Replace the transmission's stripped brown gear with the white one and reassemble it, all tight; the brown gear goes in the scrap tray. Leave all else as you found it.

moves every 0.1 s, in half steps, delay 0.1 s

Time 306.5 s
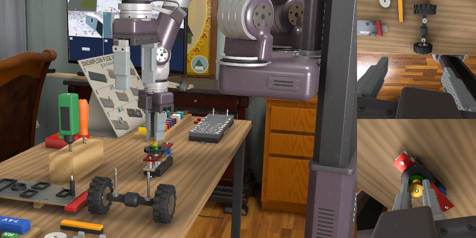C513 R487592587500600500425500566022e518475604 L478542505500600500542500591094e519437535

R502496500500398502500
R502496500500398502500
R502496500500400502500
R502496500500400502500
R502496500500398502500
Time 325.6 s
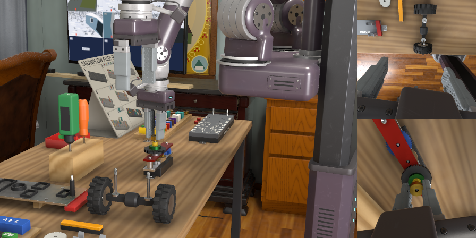C513 R486591587500600500584500446022e520475605 L479542504500600500542500591094e519437535

R502498500500432500500
R502498500500404500500
R502498500500396500500
R502498500500394500500
R501498502500394500500
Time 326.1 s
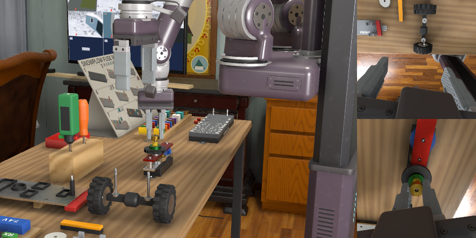C513 R487591587500600500596500529022e520475605 L479542505500600500542500591094e519437535

R501498502500394500500
R501498502502394500500
R502498500501394502500
R502498500500392500500
R502498500500394500500
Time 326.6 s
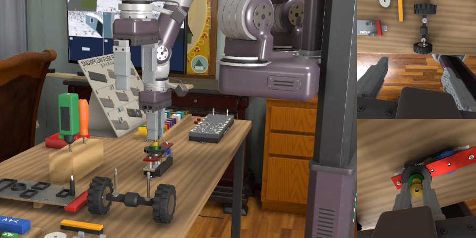C513 R487591587500600500535500594022e520475605 L479542505500600500542500591094e519437535

R502498500500394500500
R502498500500394500500
R502498500500394502500
R502498500500394502500
R502498500500394500500
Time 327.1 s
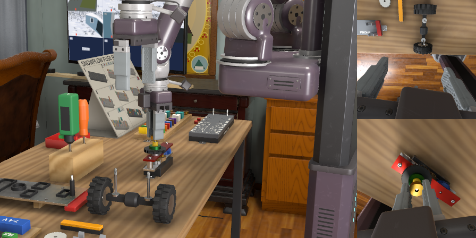C513 R487591587500600500438500578022e520475605 L478542505500600500542500591094e519437535

R502498500502394500500
R502498500500394502500
R502498500500394500500
R502498500500394500500
R502496500500418502500
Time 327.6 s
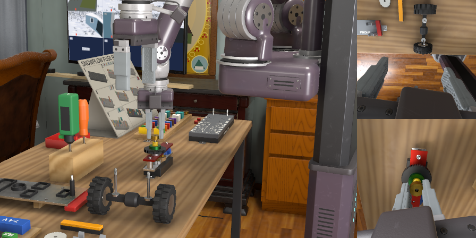C513 R486591587500600500401500488022e520475605 L478542505500600500542500591094e519437535

R502494500500462502500
R502494500
hold
hold
R502476500
